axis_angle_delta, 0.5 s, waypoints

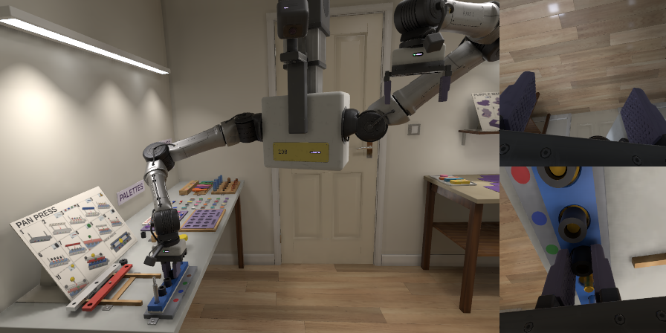R 456 -326 836, 0 0 -100, 36 -93 0, 21. L 342 336 1347, 0 0 -100, 0 -100 0, 94. Base. Camera 1069 288 1333, -88 -44 -19, -44 90 -5

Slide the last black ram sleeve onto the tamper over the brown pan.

right position: 0.0 0.0 0.1; rotation: -0.99 0.10 -0.09 0.1; gripper: 3.4
base: 0.0 0.0 0.0
